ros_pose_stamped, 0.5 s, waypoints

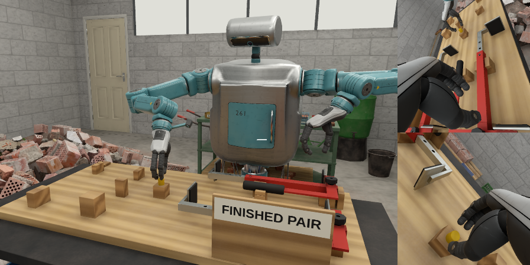R 573 -204 883, 0 0 -100, 98 18 0, 33, tips 15 23 124, 21 71 125, 4 72 125. L 419 255 966, 0 0 -100, -49 87 0, 40, tips 15 -19 125, 21 -75 125, 4 -74 126. Base. Camera 1411 221 1222, -92 -33 -22, -34 94 0
right_pose: {position: {x: 0.5727, y: -0.2038, z: 0.8829}, orientation: {x: -0.641, y: -0.768, z: -0.001, w: 0.001}}
right_gripper: {position: 0.0335}
right_thumb: {thumb_x: 0.0148, thumb_y: 0.0227, thumb_z: 0.1241}
right_index: {index_x: 0.0206, index_y: 0.0707, index_z: 0.1253}
right_middle: {middle_x: 0.0039, middle_y: 0.0717, middle_z: 0.1250}
left_pose: {position: {x: 0.4187, y: 0.2554, z: 0.9664}, orientation: {x: -0.251, y: 0.968, z: -0.001, w: 0.001}}
left_gripper: {position: 0.0402}
left_thumb: {thumb_x: 0.0153, thumb_y: -0.0193, thumb_z: 0.1245}
left_index: {index_x: 0.0215, index_y: -0.0749, index_z: 0.1254}
left_middle: {middle_x: 0.0043, middle_y: -0.0741, middle_z: 0.1256}
base: {forward: 0.0000, left: 0.0000, turn_left: 0.000}

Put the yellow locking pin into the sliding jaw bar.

right_pose: {position: {x: 0.5717, y: -0.2035, z: 0.8601}, orientation: {x: -0.641, y: -0.767, z: -0.002, w: 0.002}}
right_gripper: {position: 0.0204}
right_thumb: {thumb_x: 0.0148, thumb_y: 0.0257, thumb_z: 0.1241}
right_index: {index_x: 0.0214, index_y: 0.0675, index_z: 0.1254}
right_middle: {middle_x: 0.0049, middle_y: 0.0694, middle_z: 0.1251}
left_gripper: {position: 0.0400}
left_thumb: {thumb_x: 0.0155, thumb_y: -0.0191, thumb_z: 0.1245}
left_index: {index_x: 0.0214, index_y: -0.0754, index_z: 0.1253}
left_middle: {middle_x: 0.0043, middle_y: -0.0741, middle_z: 0.1257}
